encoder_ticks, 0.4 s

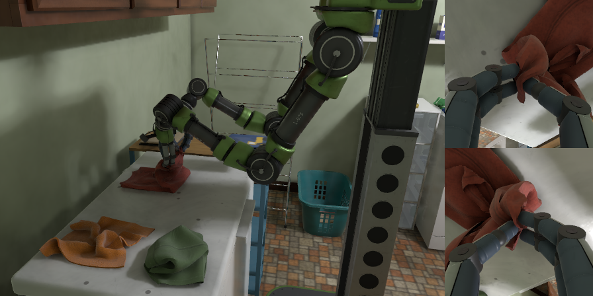R joints -8 19 101 31 -85 148, 602 -77 972, 0 12 -99, -66 -74 -9, 0, tips 0 -9 145, 12 7 147, -12 7 147. L joints -8 21 99 32 -86 146, 606 69 972, -1 -12 -99, 62 -78 9, 0, tips 0 8 143, 12 -8 145, -12 -7 145. Torso joints 649. Base. Camera 184 1230 1496, 18 -92 -36, -98 -19 2
1961,2269,3192,2400,1078,3731,0,0,-9,145,12,7,147,-12,7,147,1954,2284,3170,2413,1072,3709,0,0,8,143,12,-8,145,-12,-7,145,649,0,0,2048

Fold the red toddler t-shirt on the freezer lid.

1969,2327,3063,2409,1138,3686,0,0,7,137,12,-6,141,-12,-6,141,1960,2343,3039,2420,1133,3664,0,0,0,139,12,-1,142,-12,0,142,649,0,0,2048
